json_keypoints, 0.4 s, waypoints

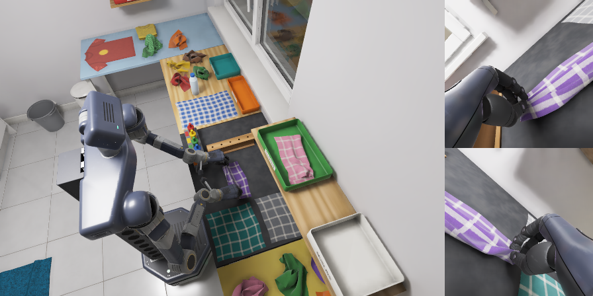R 466 -42 53, 37 1 -93, 93 8 37, 0, tips 17 43 123, 24 57 126, 2 53 124, -10 43 56, -22 42 51. L 466 162 51, 40 0 -91, -91 10 -40, 0, tips 19 -47 121, 25 -60 126, 6 -51 123, -11 -43 56, -22 -42 51. Base. Camera 293 -591 1338, 12 55 -82, 95 -30 -6
{"right": {"points": [421.3, -42.4, 164.3, 456.5, -42.6, 49.1, 475.0, -40.9, 56.5], "thumb": [17.0, 43.5, 122.7], "index": [23.6, 57.0, 125.7], "middle": [2.4, 52.6, 123.5], "ring": [-10.0, 43.2, 55.9], "little": [-21.8, 41.9, 50.9]}, "left": {"points": [417.1, 162.1, 161.0, 456.5, 162.9, 47.2, 474.7, 160.9, 55.3], "thumb": [19.2, -47.5, 120.7], "index": [24.6, -59.6, 126.4], "middle": [5.6, -50.7, 122.6], "ring": [-10.5, -42.6, 55.7], "little": [-22.0, -41.5, 50.8]}, "base": [0.0, 0.0, 0.000]}

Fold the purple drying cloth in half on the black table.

{"right": {"points": [416.0, -44.6, 164.7, 447.6, -45.2, 48.5, 466.3, -42.7, 55.3], "thumb": [19.5, 70.8, 108.1], "index": [20.3, 40.3, 118.3], "middle": [5.0, 41.5, 117.5], "ring": [-10.3, 42.8, 56.1], "little": [-21.1, 41.1, 51.7]}, "left": {"points": [413.9, 160.0, 162.0, 447.8, 161.1, 46.4, 466.4, 159.7, 53.6], "thumb": [19.4, -69.4, 108.6], "index": [20.2, -39.5, 118.1], "middle": [5.3, -42.2, 117.4], "ring": [-10.8, -42.9, 55.3], "little": [-21.3, -40.9, 51.4]}}
